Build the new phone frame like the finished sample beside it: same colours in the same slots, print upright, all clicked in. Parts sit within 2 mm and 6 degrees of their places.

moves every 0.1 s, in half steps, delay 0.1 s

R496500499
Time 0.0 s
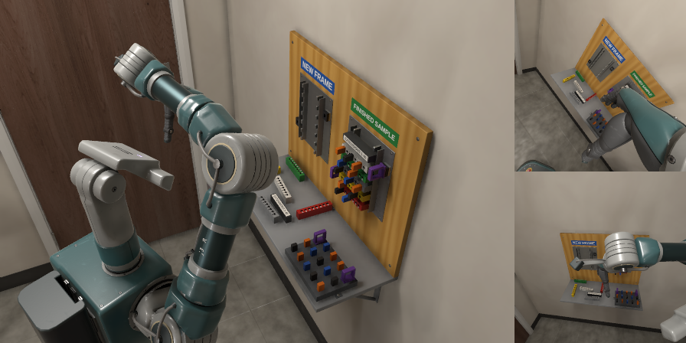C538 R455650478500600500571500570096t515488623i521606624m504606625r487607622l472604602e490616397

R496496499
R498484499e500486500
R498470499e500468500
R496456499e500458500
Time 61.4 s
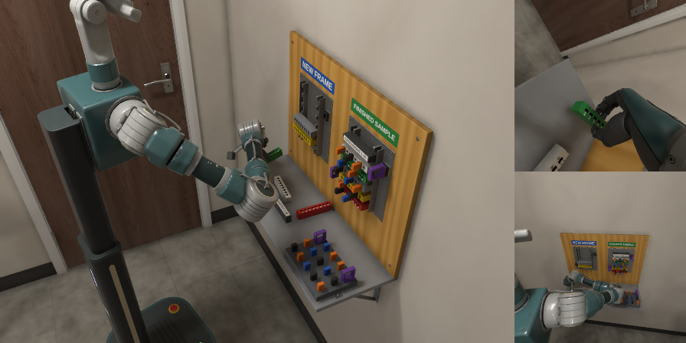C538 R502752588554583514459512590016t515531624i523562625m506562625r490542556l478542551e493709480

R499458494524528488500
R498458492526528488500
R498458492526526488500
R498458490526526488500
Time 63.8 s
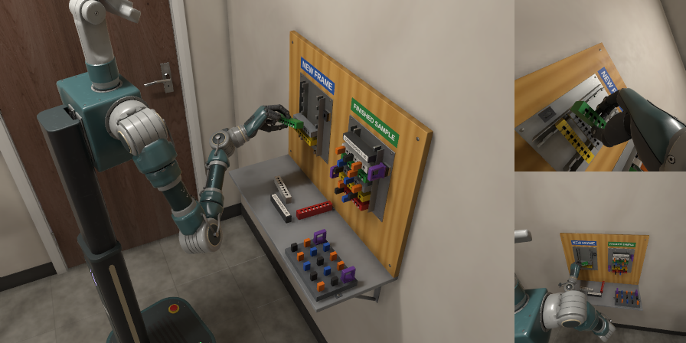C538 R520704569596527512522408531016t515531624i523562625m506562625r490543556l478542551e453740477

R529486493533514492500
R526490498530512495500
R520494499526510496500
R515496501518508496500
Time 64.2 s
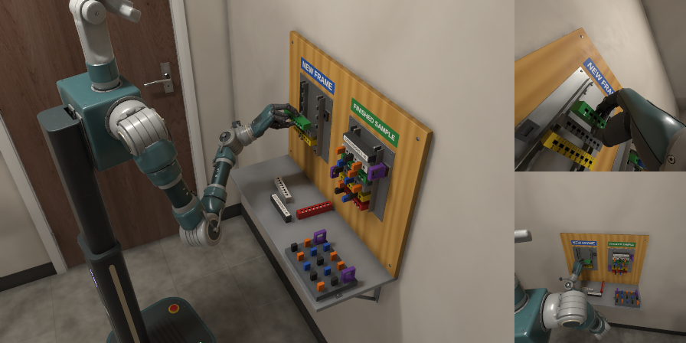C538 R527701568598520508519402505016t515531624i523562625m506562625r490543556l478542551e453741486

R511498502512506497500
R506498501508504500500
hold
R498498500502500500500
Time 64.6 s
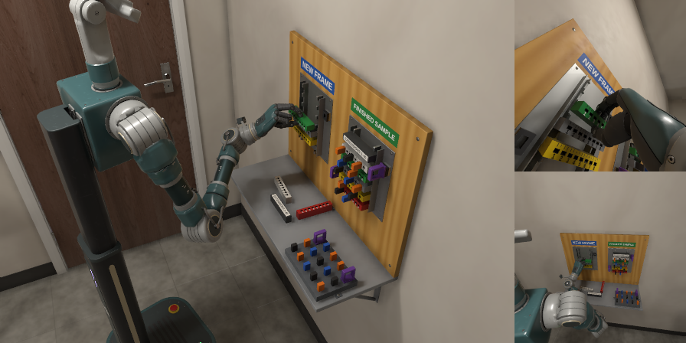C538 R529701568598518506519402498016t515531624i523562625m506562625r490543556l478542551e453741488

hold
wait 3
R499498504495502497500t500509497
R502498508493502496500
R506498509493502496500
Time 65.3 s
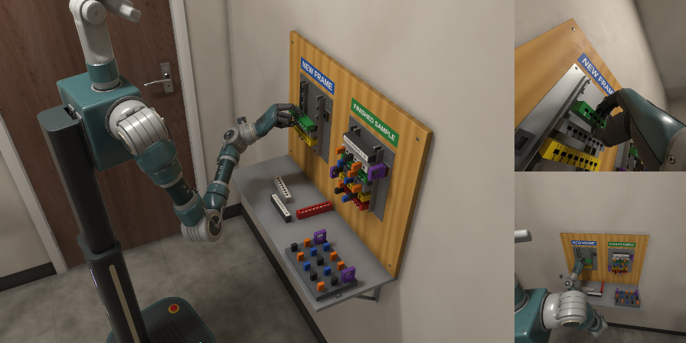C538 R529701568598518506518402498016t515531624i523562625m506562625r490543556l478542551e453741489

R506500507
R505498505
R503498503
R505500503
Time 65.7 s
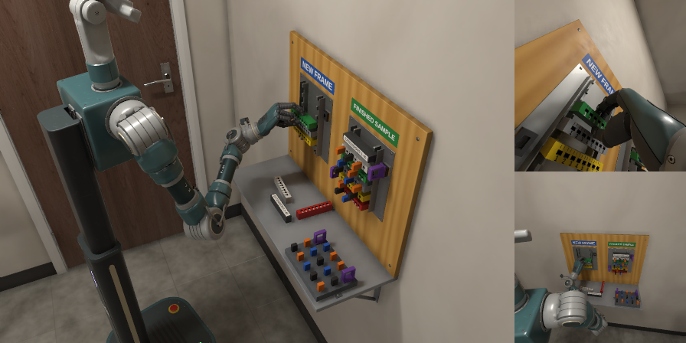C538 R531701569599516504516401501016t515530623i523562625m506562625r490543556l478542551e455741490

R505500503
R503500503
R503500503
R503500503
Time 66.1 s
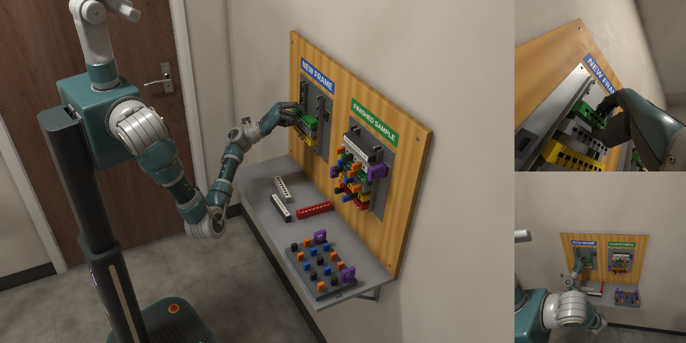C538 R532701570599516504516401501016t514531623i523562625m506562625r490543556l478542551e456741491

hold
Rt502509498m500493497
hold
Rt503514497i500492498m499491496r500500501l501499501
Rt504529489i498485494m499485492r500499502
R502502501t507543477i497477490m498477487
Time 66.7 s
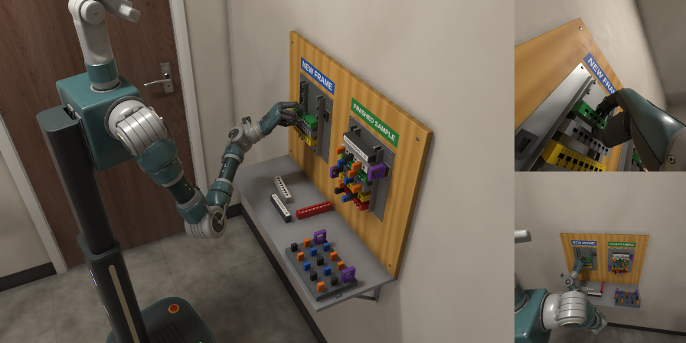C538 R533700570599516504516401501016t515531624i523562625m506562625r490543556l478542551e456740491

Rt507545475i496476489m499477487r500501500
Rt507545474m498477487r500501499
R501502506498500500500t506546473i492479490l500501499
R503500503i496477490r500500499
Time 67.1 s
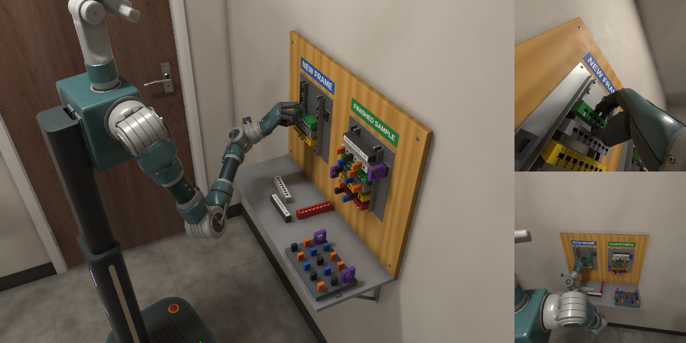C538 R533701570599516504516401501014t515532624i524560625m505560624r490543557l478541552e456740491

R507500502t508545474m500478488
R512502505
R516502506
R520504507
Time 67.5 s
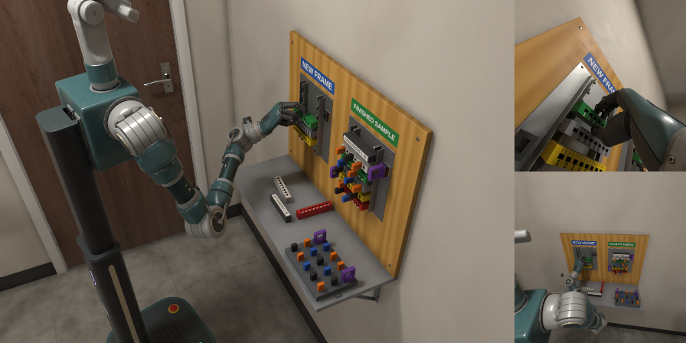C538 R533700570599516504516401501013t516531624i527559625m506560624r490543556l478542551e456740491

R525504509
R527504510t506547473
R527506510
R527506508
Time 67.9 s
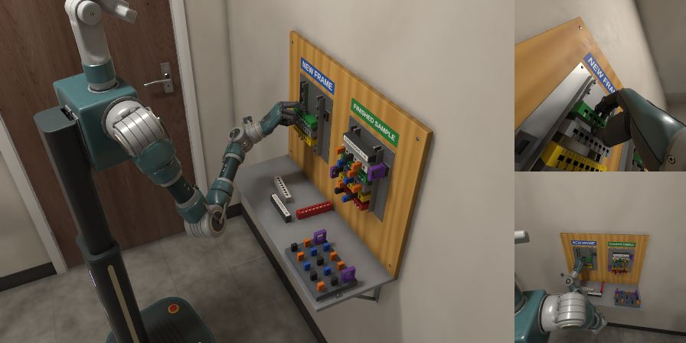C538 R534700570599516504516401501013t515530624i526558624m506559623r490543556l478542551e457740492

hold
hold
hold
R514506507
R503506503
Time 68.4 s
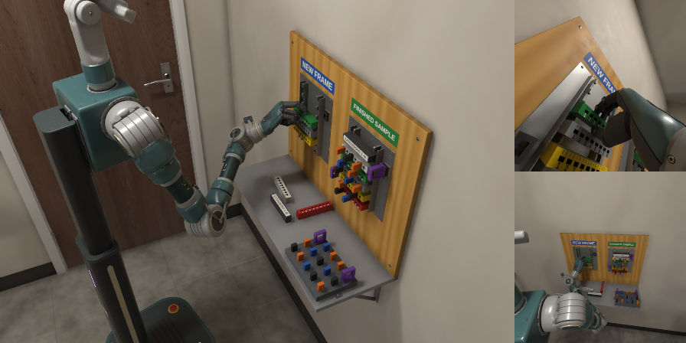C538 R534700570599516504516401501013t515530624i526558624m506558623r490543556l478542551e457740492

R496504501
R492504500
R492502502
hold
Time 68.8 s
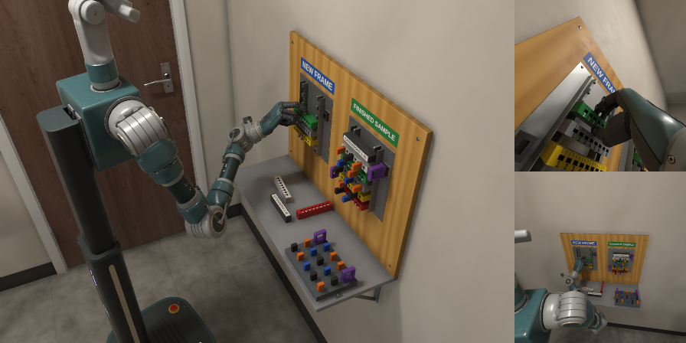C538 R533700570599516504516401501013t515530624i526559625m506559624r490543556l478542551e456740491

hold
R495502503t503526490i496489496m499489495
R497502503t499500500i500499500m500499500
R497500503t500499500i500501500m500501500
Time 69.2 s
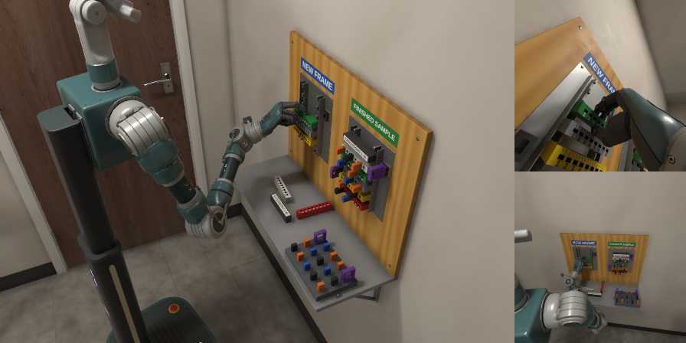C538 R533700570599516504516401501014t515530624i526560625m506560624r490543556l478542551e456740491

R494498501i501500500e505496497
R483500496i500501500
R471500489t500499500i500501500m500501500
R460502481504492507500t499492499i500508499m500508500r500499502l500499501
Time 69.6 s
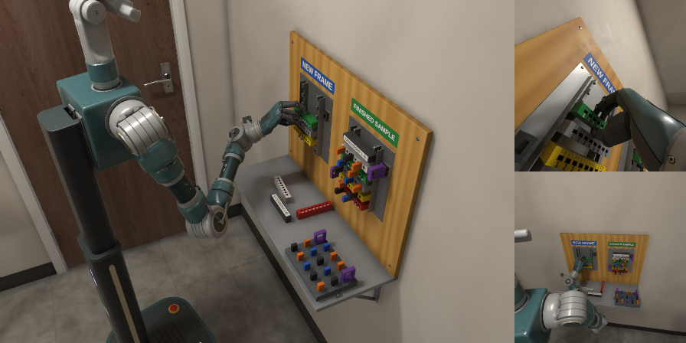C538 R533700570599516504516401501017t516529625i527561625m506561624r490543556l478542551e456740491

R458502471508484515500t498489499i499511499m500512500r500500504l501498505
R469510466509478520500t499492500i497510500r500499504l500499503
R482522467508476525500t500499501i498504501m500503501r500497504l501499505
R487534472505476528500i499499501r500498504l500499504
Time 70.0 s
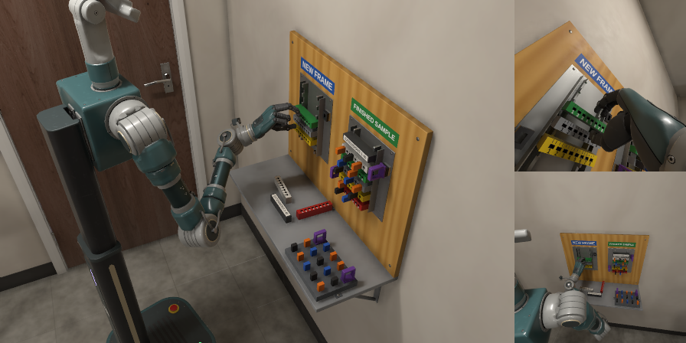C538 R526701565596525515525403499036t515520624i525571625m507572625r490542560l478540554e451741482

R490540474503476530500r500498504
R491546478499476531500r500500502l500499502e502480430
R491550480497478532500i499500500r500500502e510474430
R494554483493480532500l501500501
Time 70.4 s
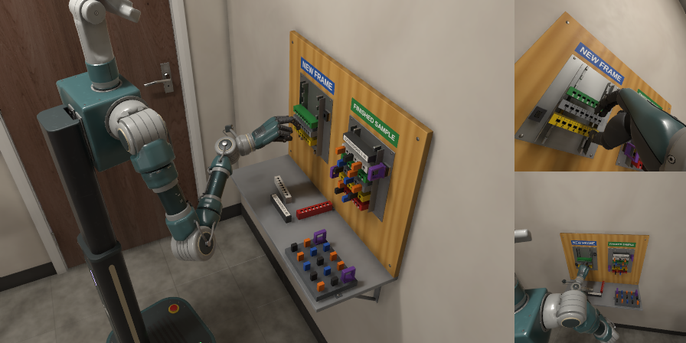C538 R524711560584544532546411503034t515522625i524571626m507571625r490540564l478539558e449739467

R497556486491482533500
R498558490488484534500r500500501
R499558494486486534500
R497554497486488534500e541466474
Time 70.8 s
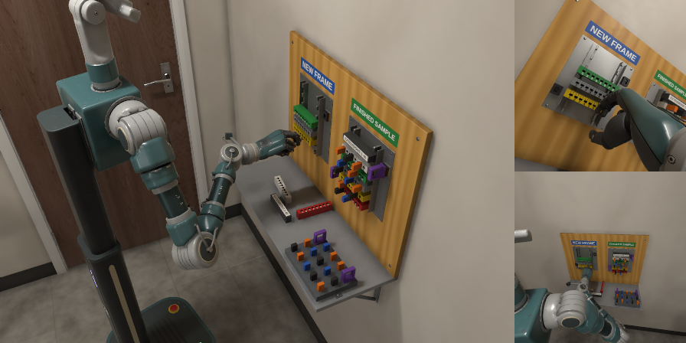C538 R523724557566565539564425516034t515522625i523571626m507571625r490540565l479539559e453733457

R498552499484490535500
R497548503482492535500
R495546505482494535500
R496542507480496536500
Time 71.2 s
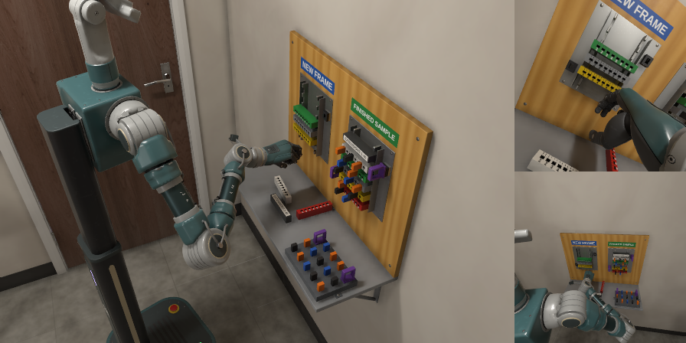C538 R522736556544583534579446529034t515522625i523571626m507571625r490540566l479539559e461727453

R496538507479498534500
R494536508479500534500
R492534510479502534500
R492532510479504534500
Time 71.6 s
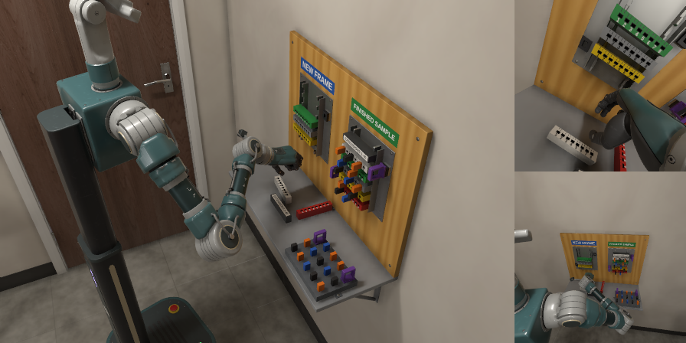C538 R521745557520595522589473536034t515522625i523571626m507571625r490540566l479539559e469725459

R492530508479506532500
R492526508479506532500
R490524509479506532500
R491522506482506527500
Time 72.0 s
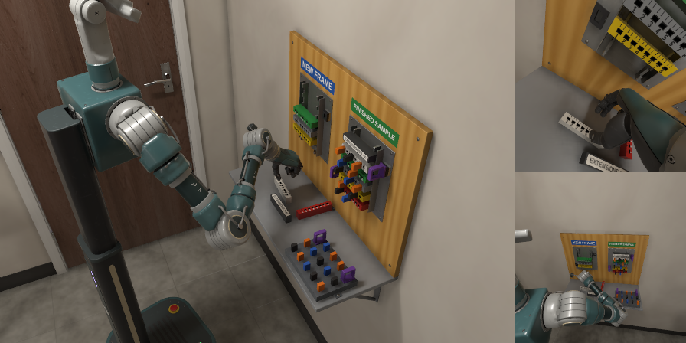C538 R519753559494600504594504534034t515522625i523571626m507571625r490540566l479539559e475726472

R491518504485506522500e519496535
R492512502488506517500
R494508501493504512500
R496504501496504507500
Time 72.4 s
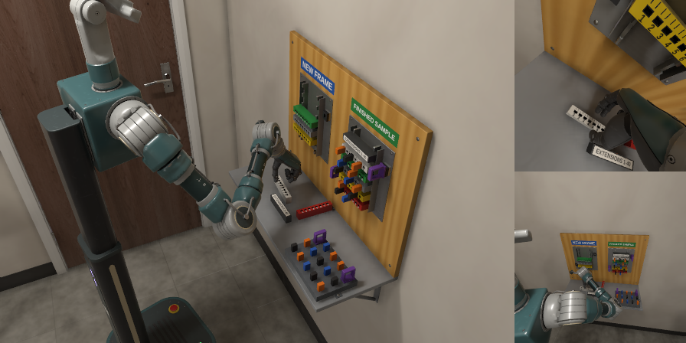C538 R517756559479598495593521529034t515522625i523571626m507571625r490540566l479539559e478726478

R496502501497502505500
hold
R498500500
hold
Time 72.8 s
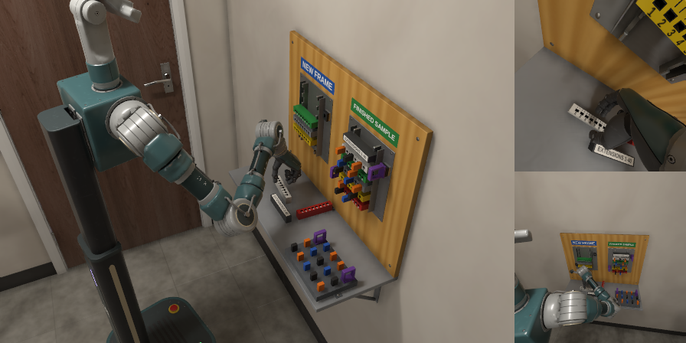C538 R516757559475597493593526527034t515522625i523571626m507571625r490540566l479539559e478726479

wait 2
R498508500500500498500
R500520500
R500526500
R498526500
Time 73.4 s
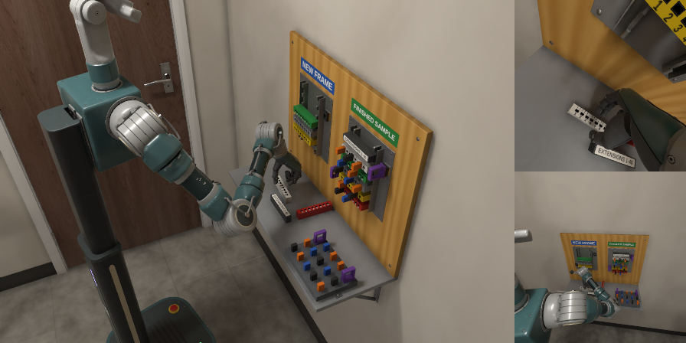C538 R517759559476597493593525527034t515522625i523571626m507571625r490540566l479539559e478726479

R498524500
R498520500
R498512500
hold
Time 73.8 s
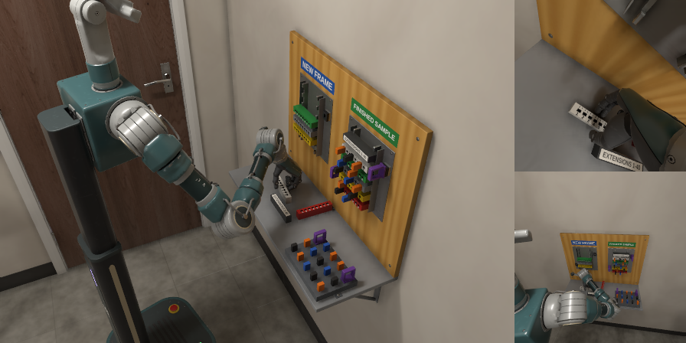C538 R517765559475597493593526528034t515522625i523571626m507571625r490540566l479539559e476727479

hold
Rt500505500i500497500m500497500
Rt500507500i500494500m500495500
Rm500495500
